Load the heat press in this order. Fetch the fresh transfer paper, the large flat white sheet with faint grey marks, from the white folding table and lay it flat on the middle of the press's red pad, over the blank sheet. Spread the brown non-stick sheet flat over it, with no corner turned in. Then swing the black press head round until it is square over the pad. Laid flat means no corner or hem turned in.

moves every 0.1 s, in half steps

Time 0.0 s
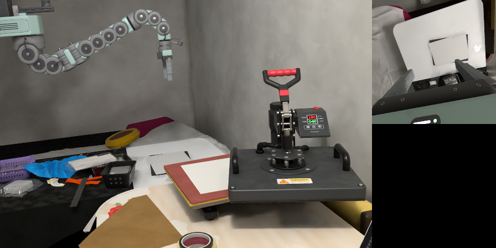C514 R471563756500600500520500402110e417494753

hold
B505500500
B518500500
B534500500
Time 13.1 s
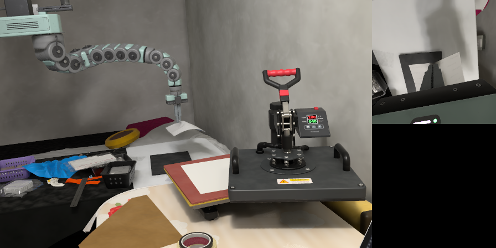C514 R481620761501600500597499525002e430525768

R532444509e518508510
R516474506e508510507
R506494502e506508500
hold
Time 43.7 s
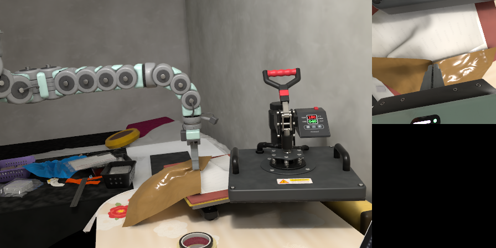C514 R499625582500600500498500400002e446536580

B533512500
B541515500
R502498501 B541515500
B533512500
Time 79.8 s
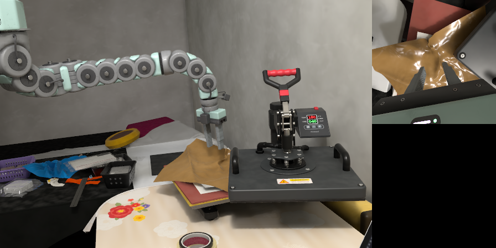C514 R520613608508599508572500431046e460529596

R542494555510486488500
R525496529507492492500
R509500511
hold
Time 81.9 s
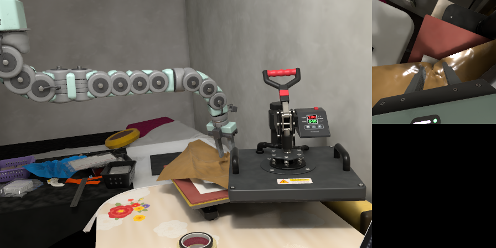C514 R532630619515597519579500438043e469543590

R499518502e509500489
R500512497e504506493
R496512502e501512498
Re500508500
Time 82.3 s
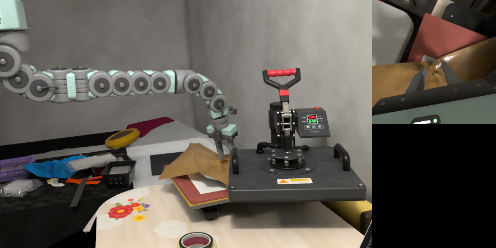C514 R532632619515597519579500438044e470544589

R494510500499500502540
R496510499499500502540
R494510498499500502540
R494510498500500500533
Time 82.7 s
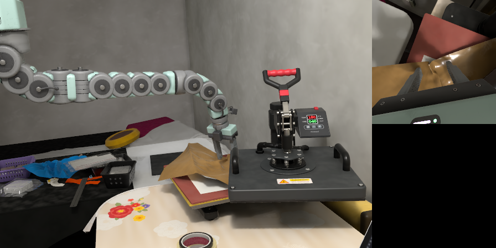C514 R532632619515597519579500438070e470545589

Re504498501
hold
hold
hold
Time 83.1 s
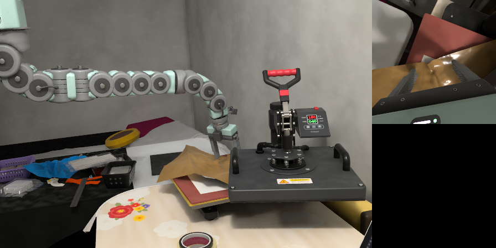C514 R532632619515597519579500438093e470544588

hold
hold
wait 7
R496500502e505494504
R497492500e505476507
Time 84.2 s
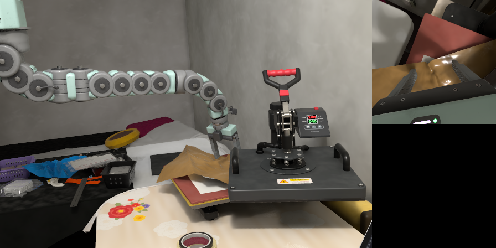C514 R532632619515597519579500438094e470544588

R498476499e510450506
R500460497e510432504
R495448490499502502500e507418498
R485448484496502505490
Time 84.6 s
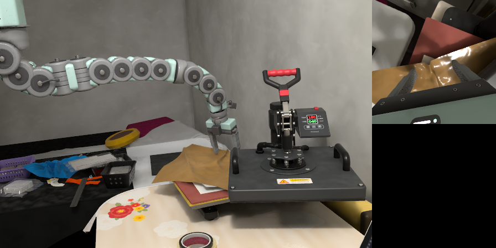C514 R531625619515597519578500438094e472530589

R474444472493506505500
R469446465492508506500
R472468471493508508500
R480488480
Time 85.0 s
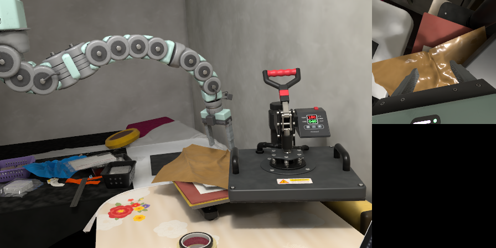C514 R525615612513598514575500434084e471514588

R494488489497504503500
R498486493e492494509
R492492491497504503500e483504517
R484504491e480510514
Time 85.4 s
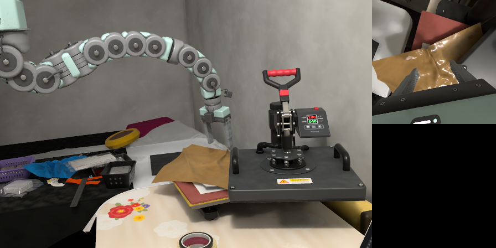C514 R524613611511599513574500432084e469512589

R491506489496502502500
hold
hold
hold
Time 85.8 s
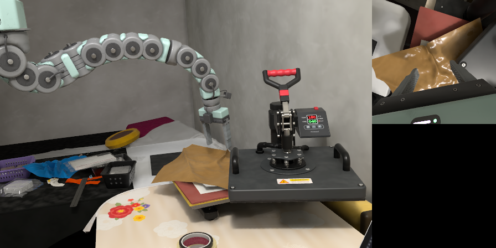C514 R523613609511599511573500432084e468513590

hold
hold
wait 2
R488502484497492503500e493500496
R473504464493484505500e485506495
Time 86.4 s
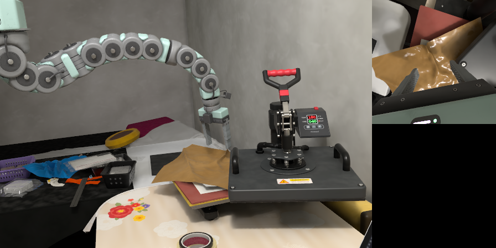C514 R522613608510599511574500433084e467513590

R459508443491478508500e474512493
R448514431486472509500e469520497
R444522425485470511500e460534503
R447530427486472509500e461552508
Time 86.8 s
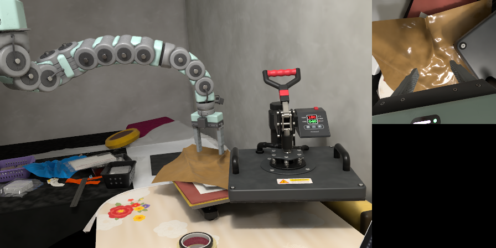C514 R512616595503600504586500448084e461517588

R457542436490478505500e462564507
R471550451494484500500e468566504
R482554466497490500500e479564500
R492548482497494500500
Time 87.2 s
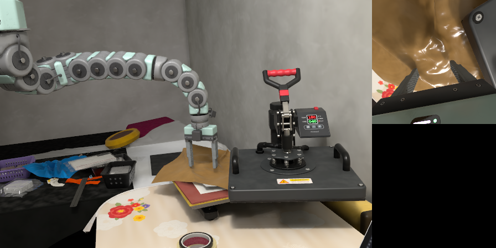C514 R505626584500600501591500459084e455530588

R495540493
R500528500
R500518500500504500500
R501510498500508500500
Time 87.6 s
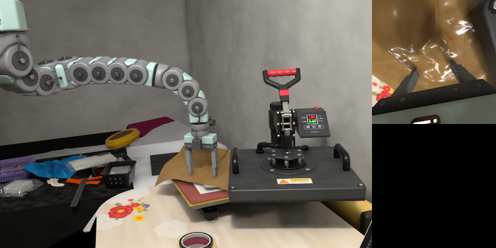C514 R505632583500600500592500460084e455534588

R500506500500516500500
R498506499500524500500
R498506499500528500500
R498506499500530500500e501500498
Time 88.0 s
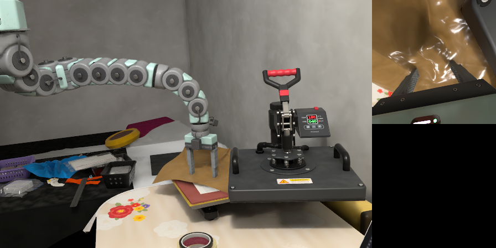C514 R505632583500600500585500447084e455535588

R497506500500530500500
R497506500500530500500
R498506499500530500500
R498506499500530500500
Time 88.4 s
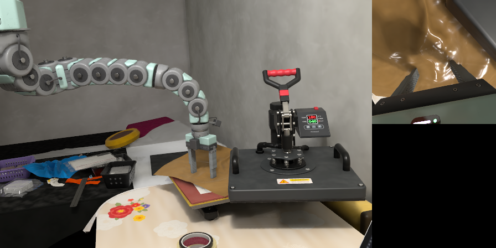C514 R505632584500600500571500430084e455535588

R498506499500532500500
R499506502500532500500
R499506502500528500500
R499502502500522500490
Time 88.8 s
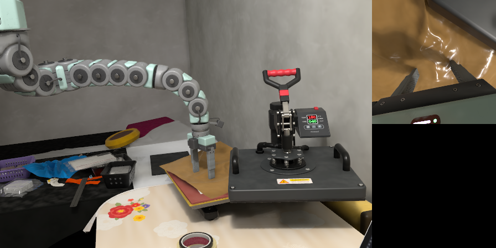C514 R505632584500600500555500417084e455536589

R500492497500510500490
R505476494500500500490
R515444492500488500500
R519422490500478500500
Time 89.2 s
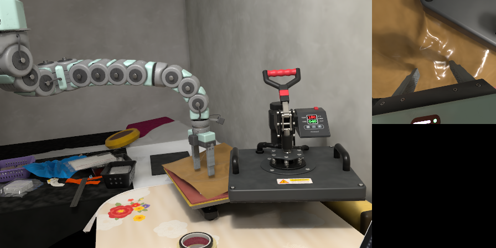C514 R506629583500600500553500415081e455533588

R519424490499476502482
R513442488499482502500
R509466492499490502500
R501490496500496503500
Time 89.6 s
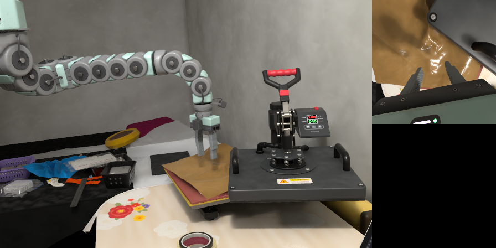C514 R510614581501600500565499424058e456527587

hold
hold
R506502524501506498488
R513504549501512496500
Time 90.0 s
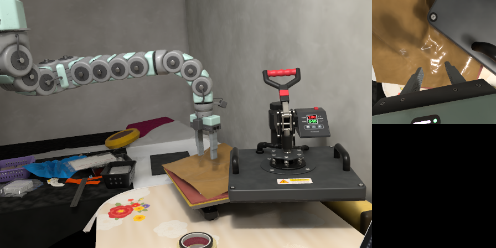C514 R510614582500600500564500423058e457527588

R521504577502516494500
R525506590504520495500
R528508599504522495500
R530512600504522493500
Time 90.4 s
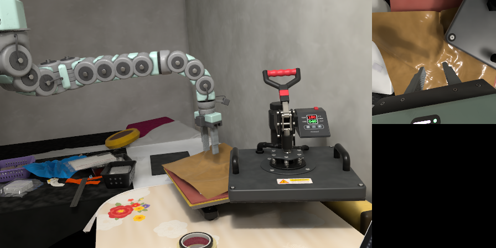C514 R515615600503600502553500415046e459528596

R528522590505520491500
R527532576505516491500
R524542555505510494500
R515548537504504495500
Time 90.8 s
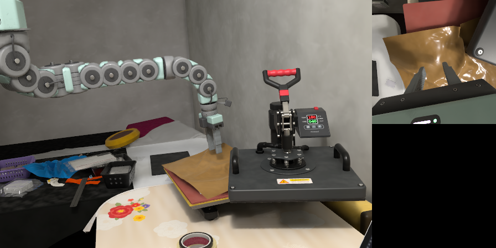C514 R520621616508600503543499410046e461535603

R508548518
R505540507
R506530502
R504522498501502498500
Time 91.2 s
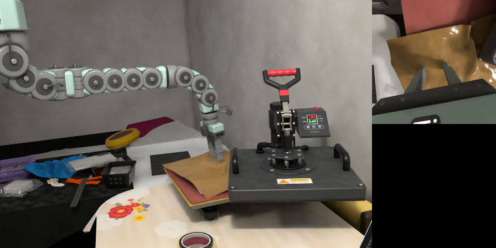C514 R521631619509599504542500409046e463542603

R504514495
R508508488500506500500
R513506479500510500500
R516506472500512500500
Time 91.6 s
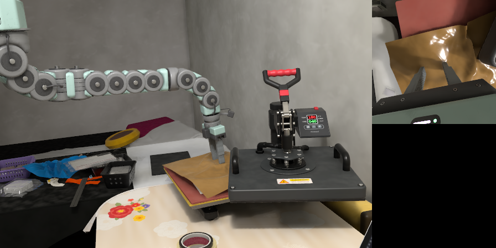C514 R522632618509599504539500408046e464543600

R518506470500514500500
R518504470500514500500
R515502476500512500500
R510498482
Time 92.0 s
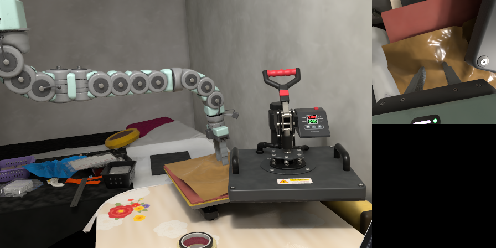C514 R526632612510599503529500404046e468543594

R505486491e510464495
R501468498500500500512e509434505
R494450492500494500500e502410510
R485438481499486502500
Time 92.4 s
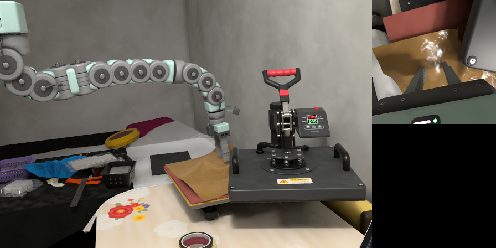C514 R527626610510599503530500405046e470531594

R474434472499478504500
R472436459497472503500
R476448466497476503500e489438482
R481466479499482504500e479486500
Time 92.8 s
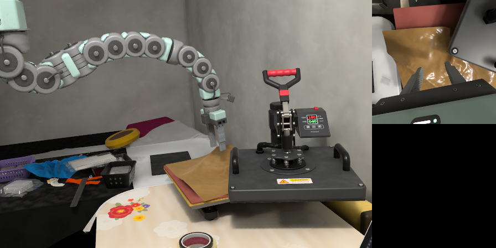C514 R522613604509600504546500411058e469511590

R482482481498488506500e477512509
R491490479e485514508
R496496489496498502500
hold
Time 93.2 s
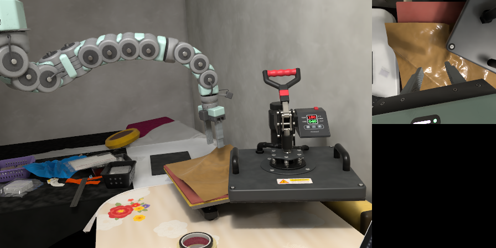C514 R519610602506600504551500414058e465512591

hold
R501500498500500500500
R501498498500498500500
R501490487499492502500e498504499
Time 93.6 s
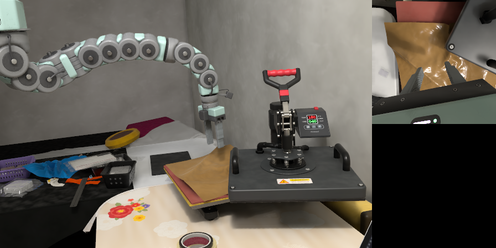C514 R519610601506600504552500414058e465512591

R501480474497486503500e494508498
R500470460496478505500e497516495
R504460450495470506500e498522493
R503458442495468506500e501534487
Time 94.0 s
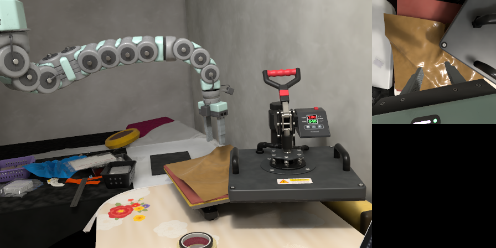C514 R520604593503600502564500423058e464515589

R506464439495466506500e508538478
R510470437497464503500
R515478431499462502500e518500452
R516480429499464502500e524490444
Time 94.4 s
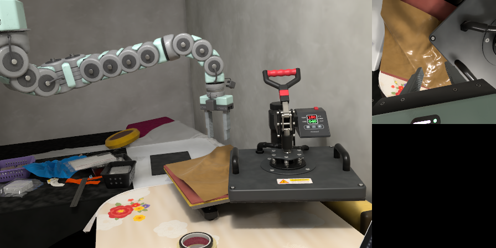C514 R522597580501600500582499442058e467518582

R519482426499464502500
R525486426500464500500
R525496426500466500500
R527498426501466498500
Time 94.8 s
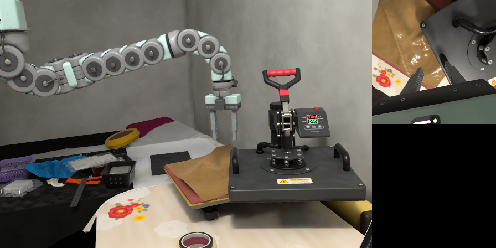C514 R526595565500600500594500466058e472515569

R529498430503468497500
R521500442501474498500
R516500461501482498500
R510500477501488498500
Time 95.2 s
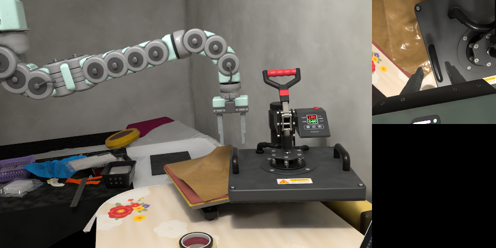C514 R531595553501600500599499483058e476516555

Re502504473
hold
hold
hold
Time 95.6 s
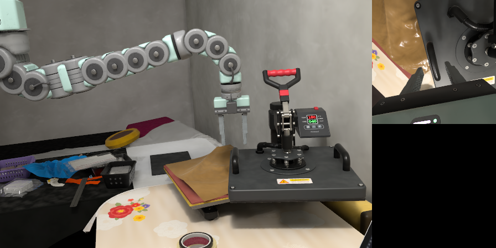C514 R532594551501600501599499487058e476516552

hold
R500512500
R500524500
R500538500
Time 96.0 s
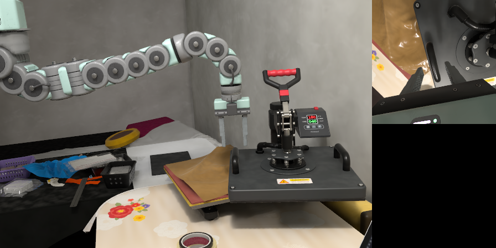C514 R532597551501600501599499487058e476521552

R501542498
R503546500
R497550500
R502538501
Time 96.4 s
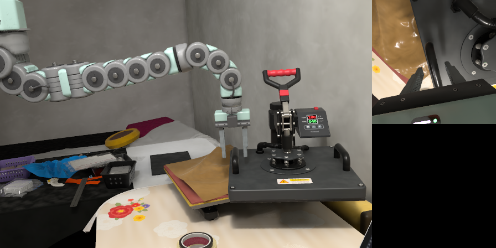C514 R532605551501600501599499487058e476526552

R500530500e500500497
R503516500e503494497
R503504500e500502500
hold
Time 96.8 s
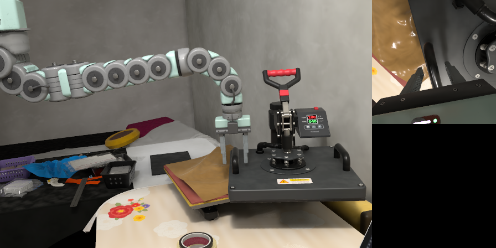C514 R532611551501600501599499487058e477527552

hold
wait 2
R500500500500500500494
hold
hold
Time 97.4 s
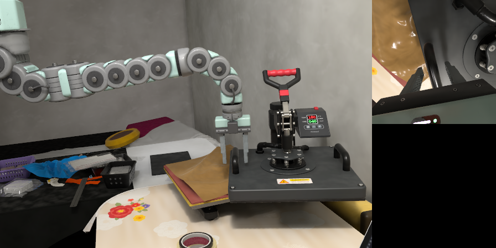C514 R532611551501600501599499487058e477527552

hold
R500500500500500500494
hold
R500500500500500500494
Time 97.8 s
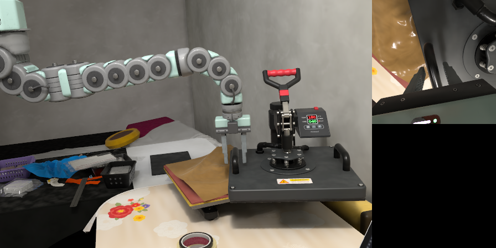C514 R532611551501600501599499487044e477527552

hold
R500500500500500500494
hold
R500500500500500500494
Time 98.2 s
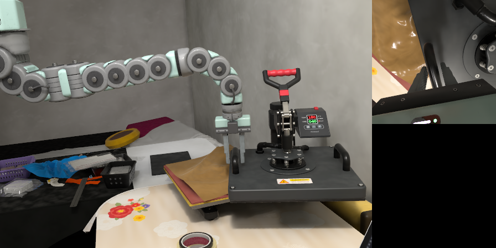C514 R532611551501600501599499487032e477527552

hold
R500500500500500500494
hold
R500500500500500500494
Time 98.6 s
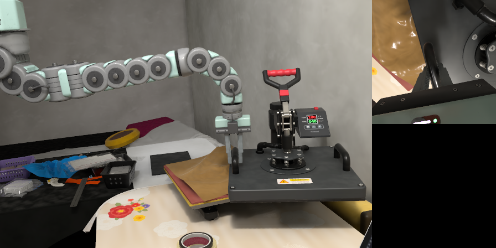C514 R532611551502600501599499487022e477527552

hold
R497500500500500500494
hold
hold
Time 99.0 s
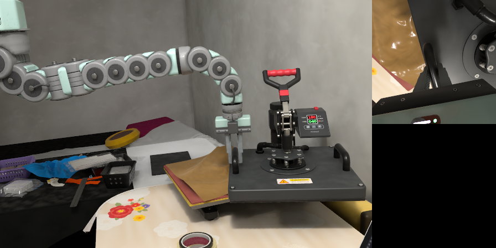C514 R532611551502600501599498487021e477525552

hold
R497500503500502500500
R492500509500506500500
R486500517500510500500
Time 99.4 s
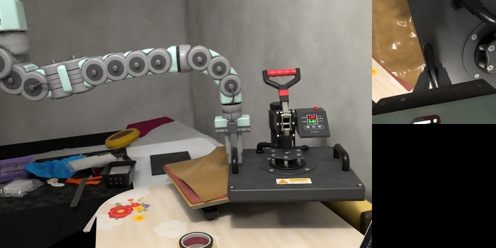C514 R531611552502600501599498485022e477523552

R475500529500516500500
R463498542500522503500e491442537
R465496546502522501500e486456546
R472496542502518501500e482478545
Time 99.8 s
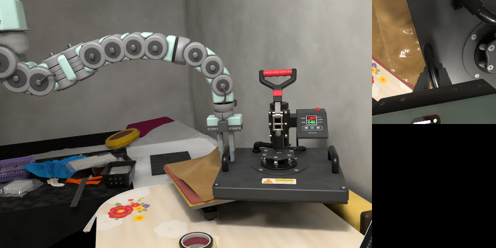C514 R525611559502600501596498473021e475511558

R478498534502514501500e482500540
R484498528500512500500e480508538
R485498527500512500500e480510535
R480498535499516502500e476512546
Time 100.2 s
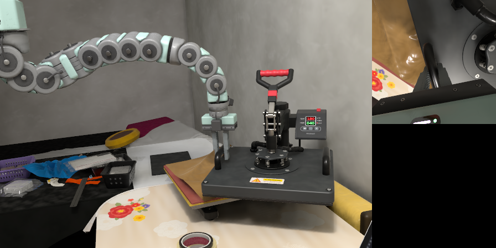C514 R522611564502600501593499465022e471512565

R474498549499520502500e469520560
R473500553500522500500e461524564
R478500544500518500500e463532558
R486500528500512500500e476530540
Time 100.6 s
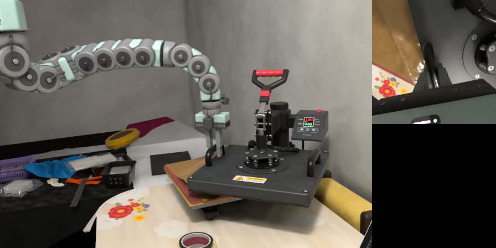C514 R517611572502600501588499453022e464517576

Re490514518
hold
hold
hold
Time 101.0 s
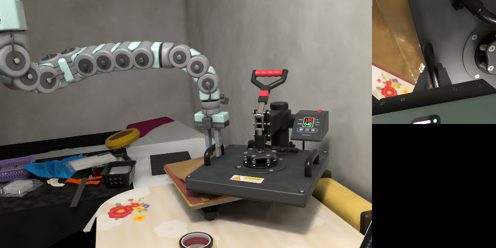C514 R516611573502600501587499451021e463519578

R495500515498506499500e490518521
R489500531498514499500e481534537
R481500555499522502500
R478500568499528502500
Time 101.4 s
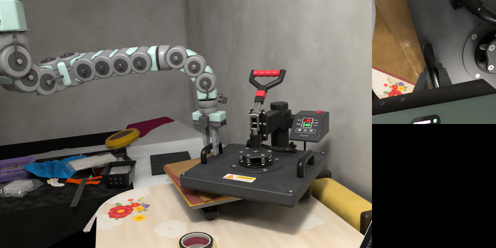C514 R514611578502600501583499444022e460523584

R480500578498530499500
R482500582498530499500
R486500583500530500500e480526557
R492500583500532500500
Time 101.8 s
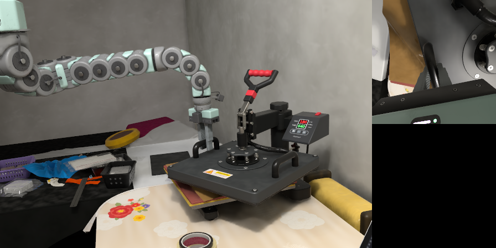C514 R510611595502600500568499427022e455525595

R496500581500532500500
R500500582500532500500
R506500582501532498500
R510500580501530498500
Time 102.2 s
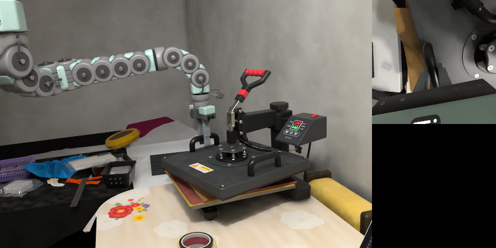C514 R510611611502600499550498413022e454527604

R512500574503528500500
R513500564503526500500
R514500552503520500500
R511500539501516498500
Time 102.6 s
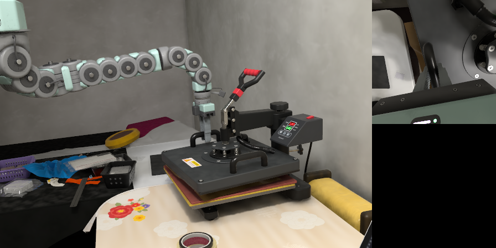C514 R511611622501600498536498407021e458527610

R509500532501512498500
R509500529503510500500
R509500523503510500500
R506500518
